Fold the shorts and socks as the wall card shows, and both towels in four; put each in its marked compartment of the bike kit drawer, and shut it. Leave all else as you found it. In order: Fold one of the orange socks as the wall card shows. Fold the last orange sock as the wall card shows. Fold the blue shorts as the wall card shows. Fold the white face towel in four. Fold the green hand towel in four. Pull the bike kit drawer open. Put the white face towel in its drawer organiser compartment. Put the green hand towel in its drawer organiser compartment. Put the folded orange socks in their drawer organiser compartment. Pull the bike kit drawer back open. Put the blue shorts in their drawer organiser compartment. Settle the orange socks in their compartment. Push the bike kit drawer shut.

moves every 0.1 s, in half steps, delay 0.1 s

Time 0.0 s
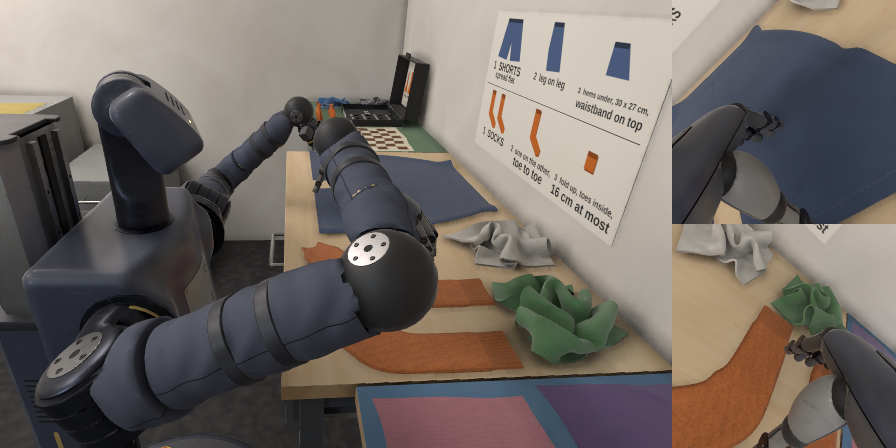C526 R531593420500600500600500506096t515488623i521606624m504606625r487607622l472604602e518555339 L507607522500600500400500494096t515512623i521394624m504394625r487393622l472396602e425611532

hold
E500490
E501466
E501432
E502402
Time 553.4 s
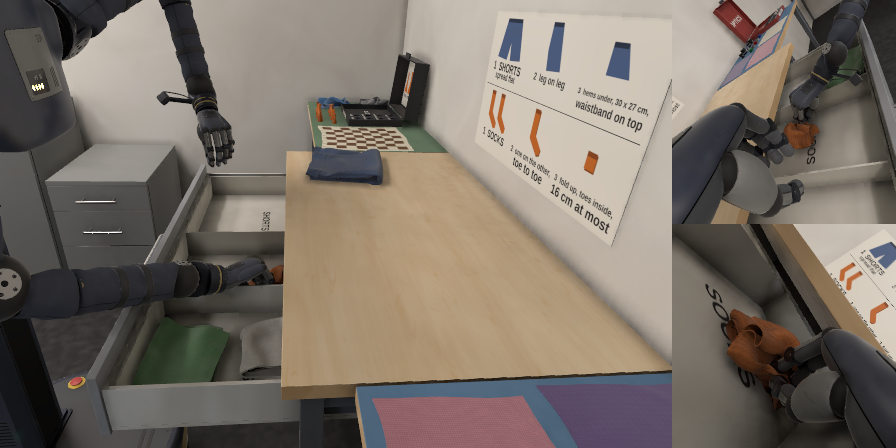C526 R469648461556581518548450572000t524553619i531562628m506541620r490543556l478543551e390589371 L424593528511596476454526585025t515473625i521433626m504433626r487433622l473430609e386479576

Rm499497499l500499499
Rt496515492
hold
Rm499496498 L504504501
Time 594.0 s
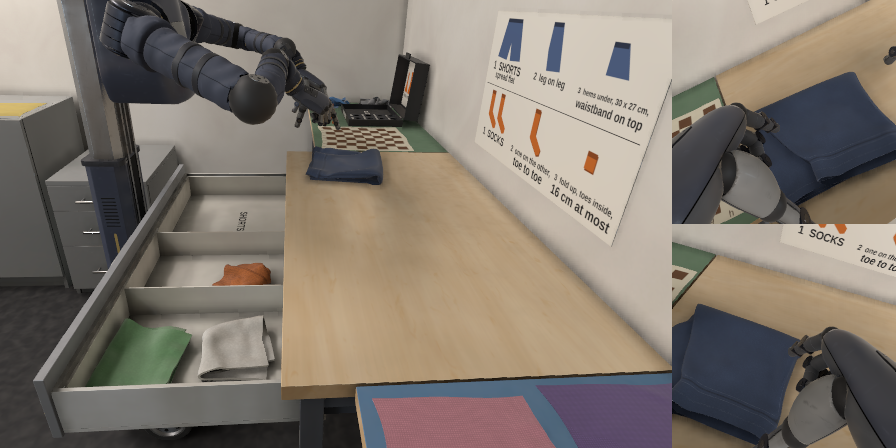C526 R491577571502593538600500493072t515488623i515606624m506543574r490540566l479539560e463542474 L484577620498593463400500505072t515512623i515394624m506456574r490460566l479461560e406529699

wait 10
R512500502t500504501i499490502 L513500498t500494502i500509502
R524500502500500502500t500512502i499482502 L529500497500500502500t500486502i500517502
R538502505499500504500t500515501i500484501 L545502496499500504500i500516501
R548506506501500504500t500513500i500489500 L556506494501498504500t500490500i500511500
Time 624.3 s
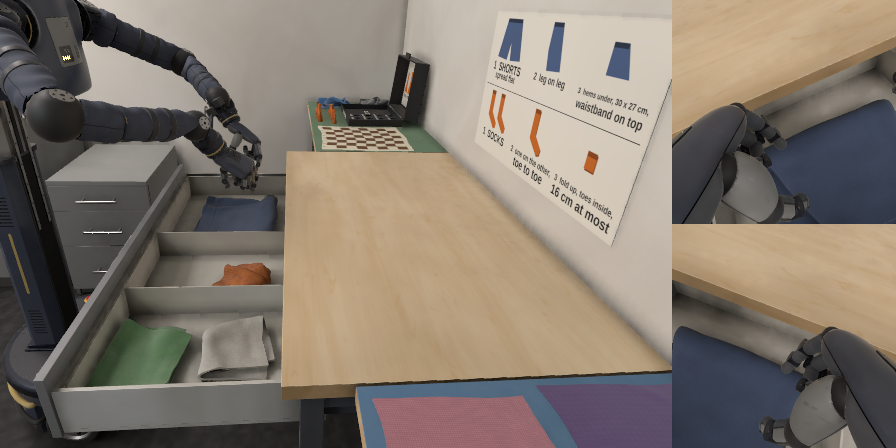C526 R438612538488593536599510509034t515513624i515580626m507543574r490540566l479539559e377548452 L434612580493593463401490494034t515487624i515420625m507456574r490459566l479461559e367549662

R466464473500492492500 L462464517501510492500
R465464469500494492500 L462466519501510492500
R463466467500494492500 L461466523501510494500
R462470462500492492500 L458468527501510494500e468472541
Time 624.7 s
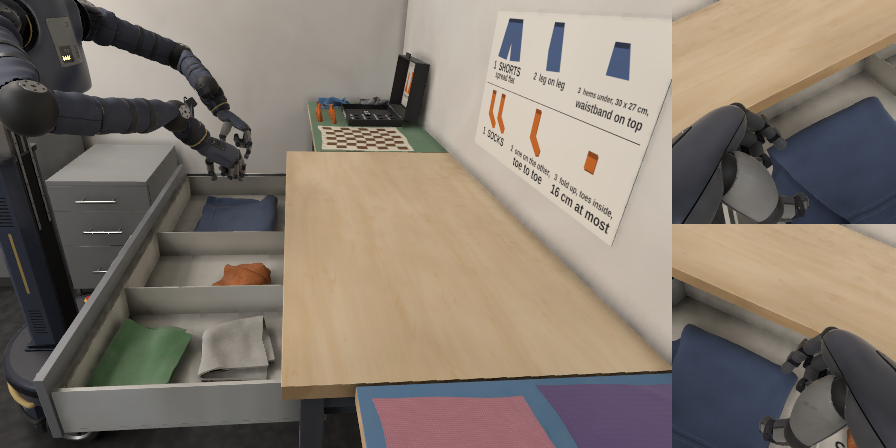C526 R431604532493594535599503514034t515513624i515580626m507543574r490540566l479539559e370543443 L426604584496593465400496501034t515487624i515420625m507456574r490459566l479461559e362546670

R461470458500492490500 L458470529501510492500
R459472456500492490500 L455472532501510492500
R458476453500492492500 L453476536503510494500
R457478449500494492500 L450478538503510494500
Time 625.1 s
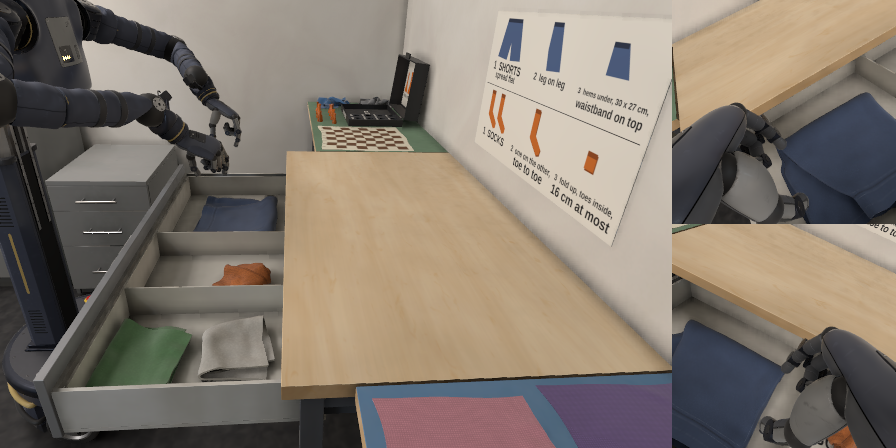C526 R423598523498594534598495519034t515513624i515580626m507543574r490540566l479539559e360537433 L417598590498594466400502509034t515487624i515420625m507456574r490459566l479461559e354540679

R455480447500494492500 L450480538501510492500
R457484449500494492500 L453486536501510494500
R460488452499494494500 L457488535501510494500
R470492462501494496500 L466492528
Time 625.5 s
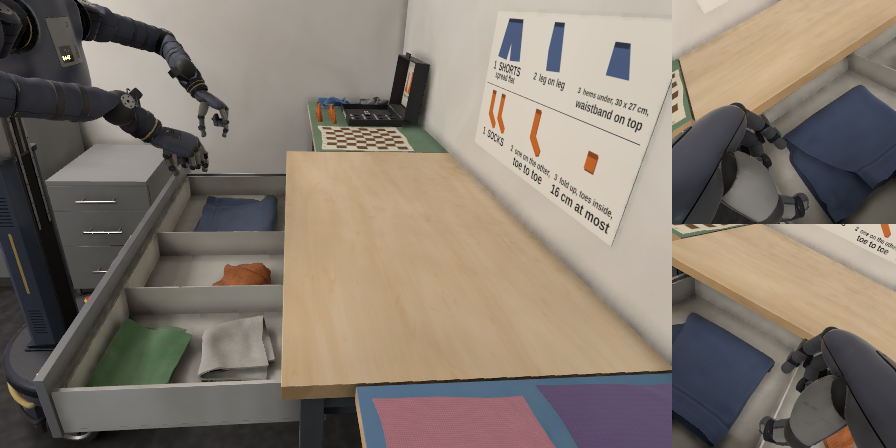C526 R413593512503594533596489524034t515513624i515580626m507543574r490540566l479539559e346529425 L406593599501595468401507516034t515487624i515420625m507456574r490459566l479461559e341535688

R478496474501496496500 L476496520500504498500
R488500486 L488500510
hold
hold
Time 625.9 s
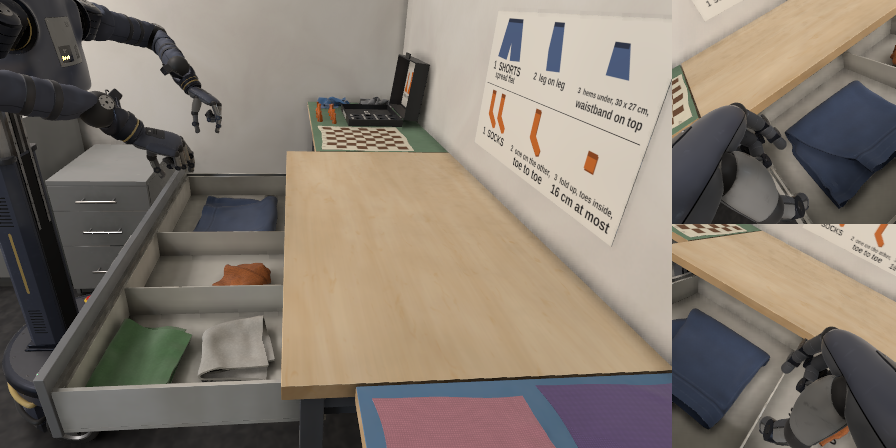C526 R408592506505594533595485527034t515513624i515580626m507543574r490540566l479539559e338523422 L401592603502595468402509520034t515487624i515420625m507456574r490459566l479461559e334532691

hold
hold
hold
R508504491498496500500t500508500i500492500
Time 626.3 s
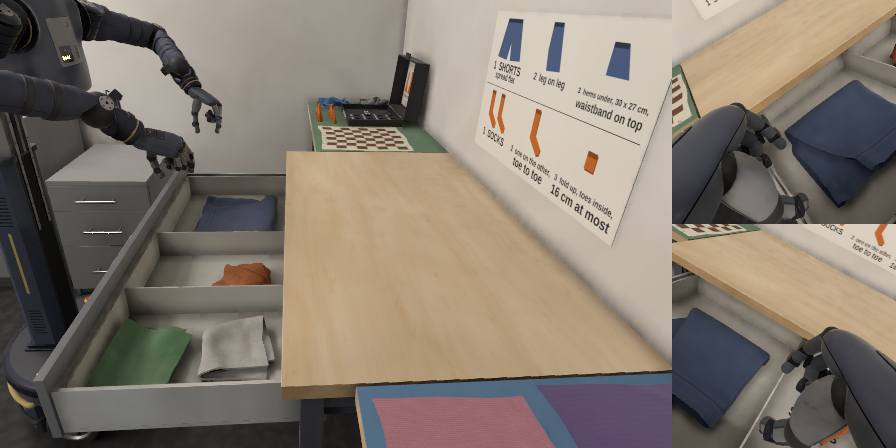C526 R408592506505594533595486527034t515513624i515580626m507543574r490540566l479539559e338523422 L401592603502595468402509520034t515487624i515420625m507456574r490459566l479461559e334532691

R520512479494490497500t500503500i500497500
R530520469493484497500t501509499i501492499m500500498r500500498l500500499
R536526462491480496500t500504500i500494500m499500500r500499500l500499500
R538528460491478494500i500495500
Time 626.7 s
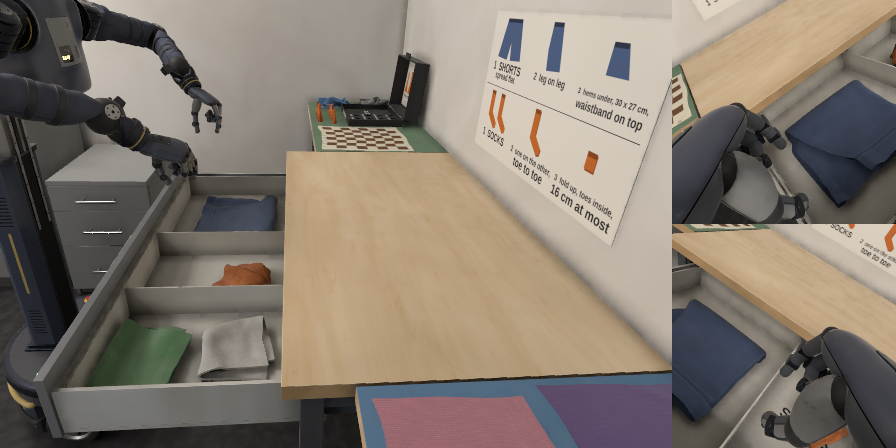C526 R413596500503595530592486536023t515520624i516574625m507543574r490540565l479539559e338523422 L401592603502595468402509519034t515487624i515420625m507456574r490459566l479461559e334532691

R538530460489478494500t499502500m500500501r500500501l500500501
R538532462489478494500t500505499i500494499m500500499r500501500l500501500
R537534464489478494500t500502500i500499500m500501500
R536536468489478494500t500503499i500495499
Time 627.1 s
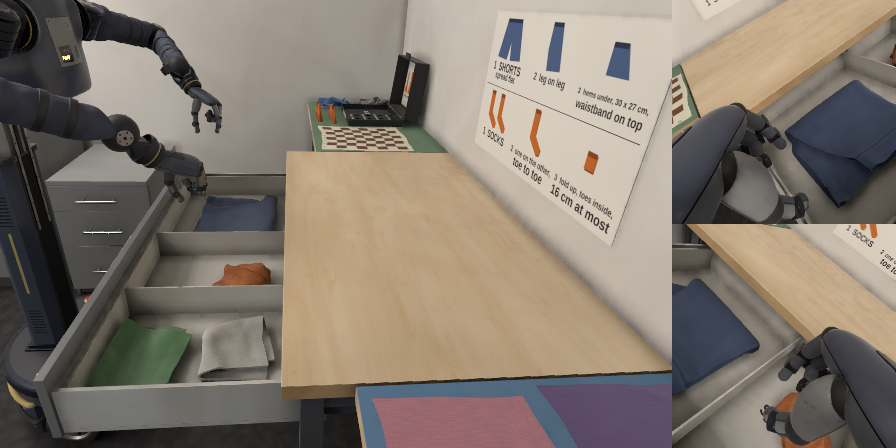C526 R422604491503598522583485553016t515525624i516568625m506543573r490540566l479539559e344526424 L401592603502595468402509519034t515487624i515420625m507456574r490459566l479461559e334532691

R534538470491478494500t500499501i500502501m500500501
R532540471493480493500
R532544471493480493500
R531546473491480492500i499501500
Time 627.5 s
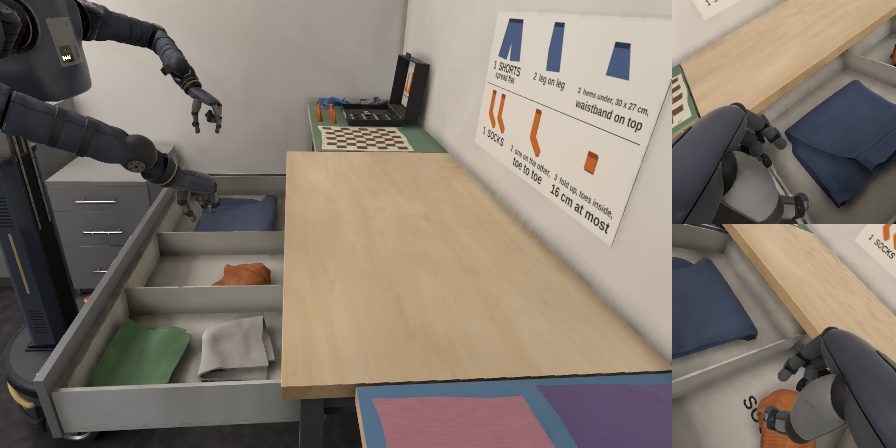C526 R429611485504598517575485565018t515524625i516569626m506543574r490541566l479539559e348530426 L401592603502595468402509519034t515487624i515420625m507456574r490459566l479461559e334532691

R531548475491480492500e525532519
R526546478493480493500e525534521
R524542482495482493500e521534520
R517534485495486495500
